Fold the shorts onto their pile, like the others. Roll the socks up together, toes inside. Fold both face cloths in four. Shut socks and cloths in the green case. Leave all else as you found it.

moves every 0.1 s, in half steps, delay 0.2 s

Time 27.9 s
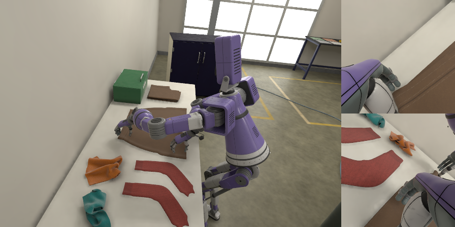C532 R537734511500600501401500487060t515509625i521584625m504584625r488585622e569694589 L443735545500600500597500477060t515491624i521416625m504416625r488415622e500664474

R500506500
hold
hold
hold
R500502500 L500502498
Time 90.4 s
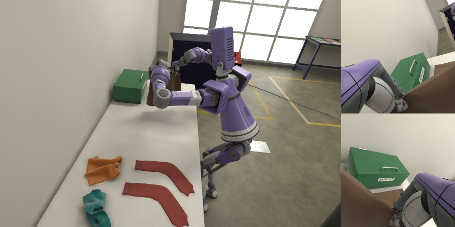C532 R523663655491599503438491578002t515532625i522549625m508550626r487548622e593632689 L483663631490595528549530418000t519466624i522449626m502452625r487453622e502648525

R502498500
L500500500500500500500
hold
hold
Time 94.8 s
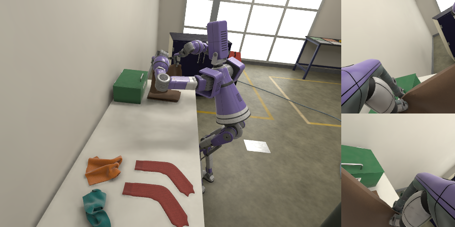C532 R527663708491599504444491582002t515532625i522549625m508550627r487548622e598629739 L485663686491595530543531415000t519466624i522449626m502452625r487453622e501648579

hold
hold
hold
hold
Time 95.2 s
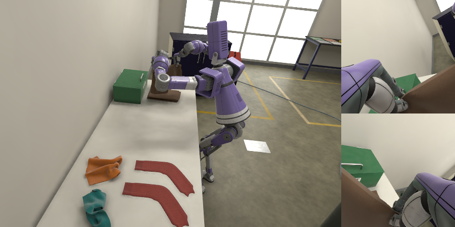C532 R527663708491599504444491582002t515532625i522549625m508550627r487548622e598629739 L485663686491595530543531415000t519466624i522449626m502452625r487453622e501648579

hold
hold
hold
hold
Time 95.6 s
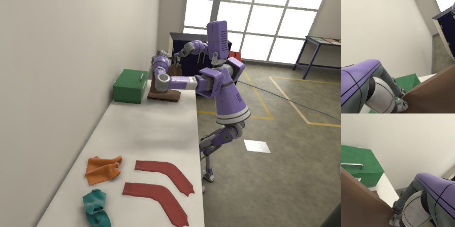C532 R527663708491599504444491582002t515532625i522549625m508550627r487548622e598629739 L485663686491595530543531415000t519466624i522449626m502452625r487453622e501648579

hold
hold
hold
hold
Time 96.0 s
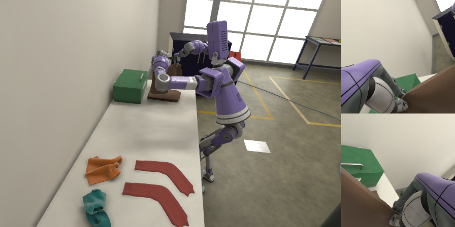C532 R527663708491599504444491582002t515532625i522549625m508550627r487548622e598629739 L485663686491595530543531415000t519466624i522449626m502452625r487453622e501648579

hold
hold
hold
hold
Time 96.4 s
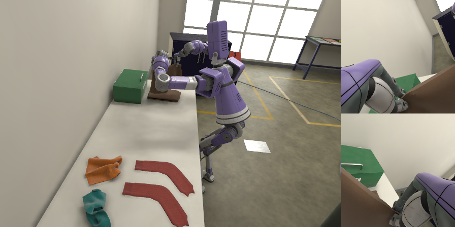C532 R527663708491599504444491582002t515532625i522549625m508550627r487548622e598629739 L485663686491595530543531415000t519466624i522449626m502452625r487453622e501648579

hold
hold
hold
hold
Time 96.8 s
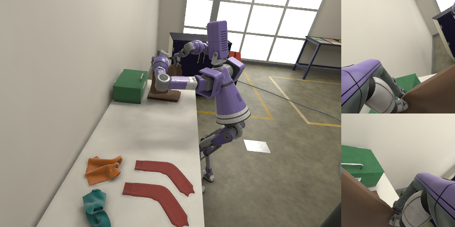C532 R527663708491599504444491582002t515532625i522549625m508550627r487548622e598629739 L485663686491595530543531415000t519466624i522449626m502452625r487453622e501648579

hold
hold
hold
hold
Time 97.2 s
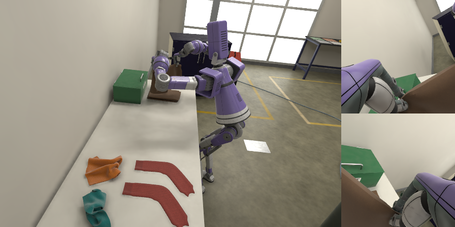C532 R527663708491599504444491582002t515532625i522549625m508550627r487548622e598629739 L485663686491595530543531415000t519466624i522449626m502452625r487453622e501648579

hold
hold
hold
hold
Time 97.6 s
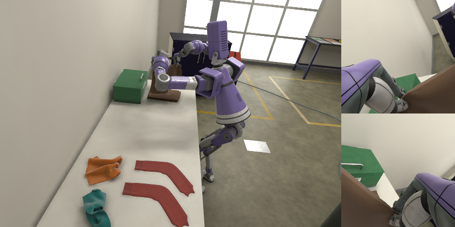C532 R527663708491599504444491582002t515532625i522549625m508550627r487548622e598629739 L485663686491595530543531415000t519466624i522449626m502452625r487453622e501648579

hold
hold
hold
R502500510500504500500 L501500514502504500500
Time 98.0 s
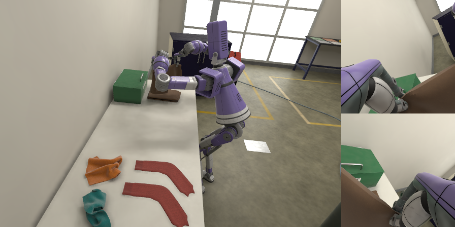C532 R527663708491599504444491582002t515532625i522549625m508550627r487548622e598629739 L485663686491595530543531415000t519466624i522449626m502452625r487453622e501648579

R507500521502506502500e515488505 L502500528502506502500
R509500533502510502500e524476505 L501500545504510501500
R511498541502512502500e527468502 L502498557505512503500
R510498545504514501500e528474504 L501500561505514503500
R510498545505514503500e524484505 L501498561507514503500
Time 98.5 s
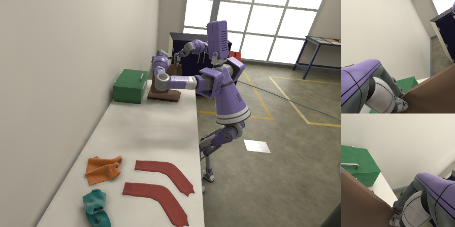C532 R528663713490599506448490585002t515532625i522549625m508550627r487548622e602625740 L485663693492594532539533414000t519466624i522449626m502452625r487453622e500648586

R509498543505514503500 L501498561507514503500
R509498541504514501500 L501498561507514503500
R507498541504514501500 L500500559507514503500t501463482
R505498542505512503500 L500500559507514503500
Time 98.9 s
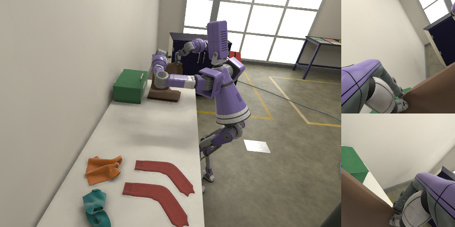C532 R530663721490599510456487589002t515533625i522548625m508550627r487548622e605623741 L485663705493593536530536412000t519466624i522449626m502452625r487453622e499649594

R505500542505512503500 L498500560507514503500
R505500542504514501500 L499500562506514501500
R503502542502514502500 L499500562506512501500
R501504545502512502500 L499502562506510501500
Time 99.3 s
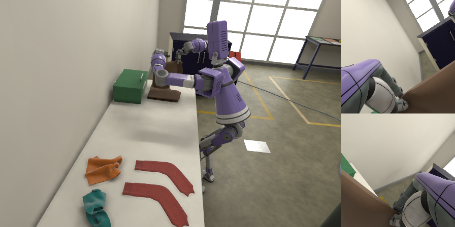C532 R531663730489598514465483592002t515533625i522548625m508551627r487548622e608625742 L485663718496591541520540411000t519465624i522449626m502453624r487453622e499651606

R501508545502510502500 L498504560506508501500
R501510543502510500500 L496506560506508501500
R498512539502510500500e502502502 L496508560504508501500
R498514537502510500500 L496510560504508501500
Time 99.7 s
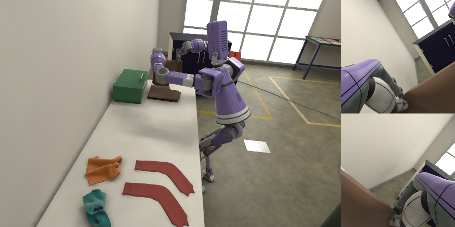C532 R531664740490598516473482595002t514533625i522548625m508551627r487548622e610626744 L485664731499590544513544411000t519465624i522449626m502453624r487453622e501652618

R500516537502510502500 L496512560506508501500
R501520535502512502500 L496516560506510501500
R500524529502512502500 L496520558507512503500
R498530521504512501500 L497528552507512503500
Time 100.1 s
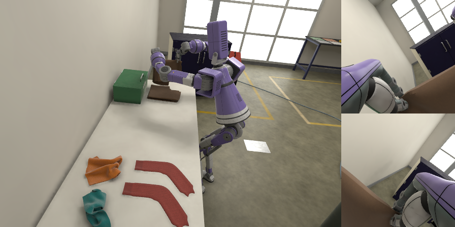C532 R531667748491598518480481596002t514533625i522548625m508551627r487548622e610628744 L484666744502588547508547412000t519465624i522449626m502453624r487453622e506654632

R500540510504508501500 L499540533506510501500
R500550502504504501500 L499550516504506501500
R500546498504500501500 L497552505502502502500
R500538498504500501500e496510501 L498548500
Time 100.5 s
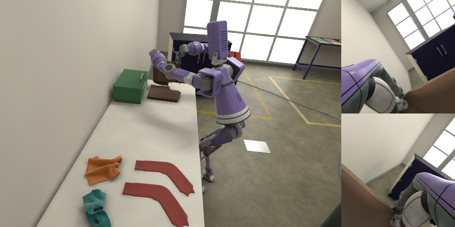C532 R531674753492598521488479597002t514533624i522548625m508551627r487548622e609631745 L484672754506586551500551414000t520465624i522449626m502453624r487453622e515655646

R500526498 L500534500
R502516498 L500524500
R502508500 L500512500
hold
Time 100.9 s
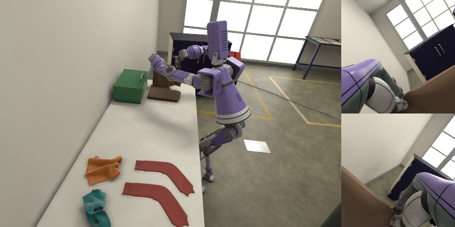C532 R531682753492597523488476596002t514533624i522548625m508551627r487548622e608634745 L484682755506586551499552414000t520465624i522449626m502453624r487453622e517660647

hold
hold
hold
hold
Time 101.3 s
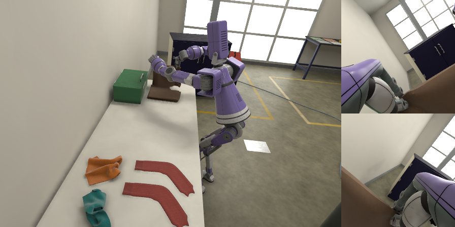C532 R531683753491597523488476596002t514533624i522548625m508551627r487548622e608635745 L484683755506586551499552414000t520465624i522449626m502453624r487453622e517661648

hold
hold
hold
hold
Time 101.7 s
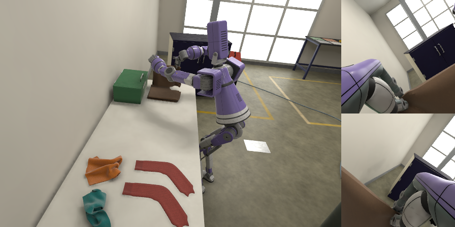C532 R531683753492597523488476596002t514533624i522548625m508551627r487548622e608635745 L484683755506586551499552414000t520465624i522449626m502453624r487453622e517661648

hold
hold
hold
hold
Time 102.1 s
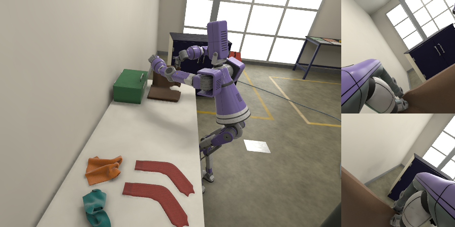C532 R531683753492597523488476596002t514533624i522548625m508551627r487548622e608635745 L484683755506586551499552414000t520465624i522449626m502453624r487453622e517661648

hold
hold
hold
hold
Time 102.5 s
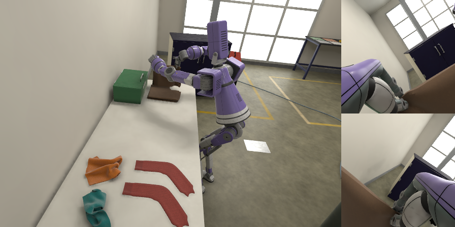C532 R531683753492597523488476596002t514533624i522548625m508551627r487548622e608635745 L484683755506586551499552414000t520465624i522449626m502453624r487453622e517661648

hold
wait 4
R497510495 L497510497
R492520490 L492520491
R488532482 L490532482
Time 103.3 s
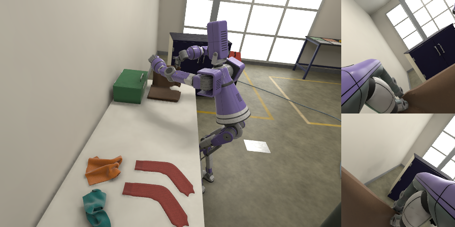C532 R531683753492597523488476596002t514533624i522548625m508551627r487548622e608635745 L484683755506586551499552414000t520465624i522449626m502453624r487453622e517661648

R489534476502500500500 L488534474
R493534465 L490534463e474530454
R495528456504500501500 L495526458498500500500e470526445
R498524453 L498524453e471526443
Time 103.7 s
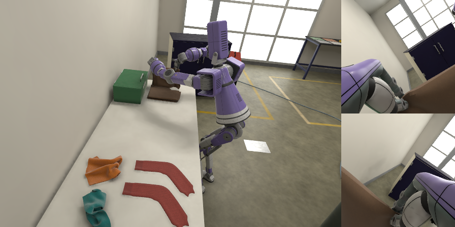C532 R529689749492597523488476596002t514533624i522548625m508551627r487548622e604638744 L482689752506586551499551414000t520465624i522449626m502453624r487453622e515665644

R498522453504500499500 L500522453e474526444
R498522453504500499500e467496480 L499522455
R498528453504500499500e464488477 L499528455498502498500
R497526456504500501500e466484476 L497526456
